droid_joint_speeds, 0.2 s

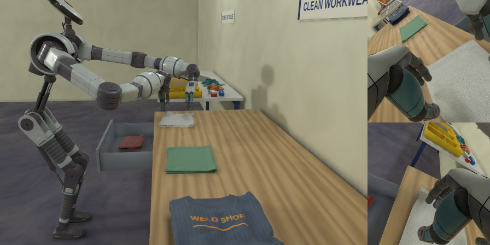R joints 83 38 -67 100 83 -60 -25, 696 -9 903, 1 5 -100, 22 97 5, 56, tips 21 20 153, 30 96 154, 6 96 155. L joints 103 18 -87 51 120 -69 -74, 868 -1 902, -1 -3 -100, 13 99 -3, 55, tips 21 -20 153, 30 -96 154, 6 -96 154. Torso joints 468. Base. Camera 662 -2091 1417, 8 95 -29, 100 -8 0

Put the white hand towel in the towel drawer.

[0.07, -0.15, -0.02, -0.20, 0.16, -0.16, -0.31, 0.53, 0.000, 0.000, 0.000, 0.000, 0.000, 0.000, 0.000, 0.000, 0.000, -0.01, -0.12, 0.03, -0.21, 0.01, -0.08, -0.10, 0.53, 0.000, 0.000, 0.000, 0.000, 0.000, 0.000, 0.000, 0.000, 0.000, 0.000, 0.000, 0.000, 0.00]
